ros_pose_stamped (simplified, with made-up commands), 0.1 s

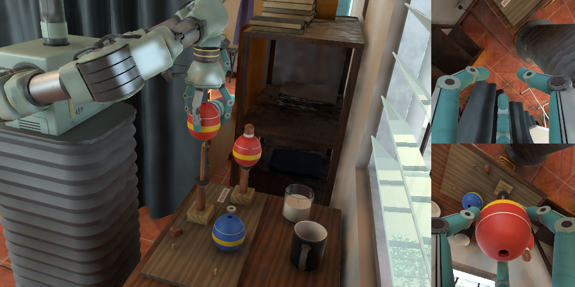R 468 -42 1214, 0 0 -100, 0 100 0, 74, tips 0 -45 146, 39 22 146, -40 22 146. L 389 230 1247, 0 0 -100, -22 -98 0, 47, tips 0 31 147, 27 -16 147, -28 -16 147. Base. Camera 738 -867 1570, -25 87 -44, 95 30 5
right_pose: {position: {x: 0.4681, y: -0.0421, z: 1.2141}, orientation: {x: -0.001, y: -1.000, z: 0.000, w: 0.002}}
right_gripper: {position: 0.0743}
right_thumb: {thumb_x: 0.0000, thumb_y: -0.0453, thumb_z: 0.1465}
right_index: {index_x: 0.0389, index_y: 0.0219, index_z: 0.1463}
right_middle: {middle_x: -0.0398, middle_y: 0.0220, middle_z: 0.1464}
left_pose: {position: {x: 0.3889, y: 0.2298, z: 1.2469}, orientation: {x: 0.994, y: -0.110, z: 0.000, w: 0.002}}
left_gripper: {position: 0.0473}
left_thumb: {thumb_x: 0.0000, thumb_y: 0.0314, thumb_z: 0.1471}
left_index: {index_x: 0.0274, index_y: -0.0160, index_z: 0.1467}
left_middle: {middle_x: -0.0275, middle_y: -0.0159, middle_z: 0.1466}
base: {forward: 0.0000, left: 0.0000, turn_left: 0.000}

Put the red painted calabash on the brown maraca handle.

right_pose: {position: {x: 0.4683, y: -0.0427, z: 1.1984}, orientation: {x: 0.000, y: -1.000, z: 0.000, w: 0.002}}
right_gripper: {position: 0.0594}
right_thumb: {thumb_x: 0.0000, thumb_y: -0.0352, thumb_z: 0.1448}
right_index: {index_x: 0.0274, index_y: 0.0147, index_z: 0.1443}
right_middle: {middle_x: -0.0275, middle_y: 0.0135, middle_z: 0.1443}
left_pose: {position: {x: 0.3891, y: 0.2294, z: 1.2468}, orientation: {x: 0.994, y: -0.110, z: 0.000, w: 0.002}}
left_gripper: {position: 0.0479}
left_thumb: {thumb_x: 0.0000, thumb_y: 0.0317, thumb_z: 0.1469}
left_index: {index_x: 0.0275, index_y: -0.0153, index_z: 0.1467}
left_middle: {middle_x: -0.0273, middle_y: -0.0156, middle_z: 0.1466}
base: {forward: 0.0001, left: 0.0001, turn_left: 0.000}
